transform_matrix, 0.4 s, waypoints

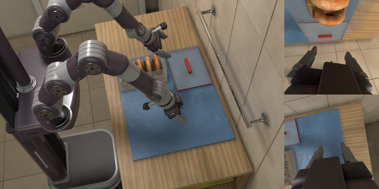R 551 -246 190, 42 0 -91, 1 -100 0, 60. L 570 125 191, 60 16 -78, 5 97 24, 94. Base. Camera 365 -935 1392, 3 56 -83, 98 -17 -8
right matrix: 0.907 0.012 0.422 0.551 0.013 -1.000 0.001 -0.246 0.422 0.005 -0.907 0.190; gripper: 0.060
left matrix: -0.796 0.052 0.603 0.570 0.183 0.970 0.159 0.125 -0.577 0.237 -0.781 0.191; gripper: 0.094
base: 0.000 0.000 0.000

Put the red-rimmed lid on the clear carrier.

right matrix: 0.907 0.013 0.421 0.551 0.013 -1.000 0.001 -0.246 0.421 0.004 -0.907 0.190
left matrix: -0.860 0.065 0.506 0.625 0.172 0.971 0.168 0.116 -0.480 0.231 -0.846 0.172
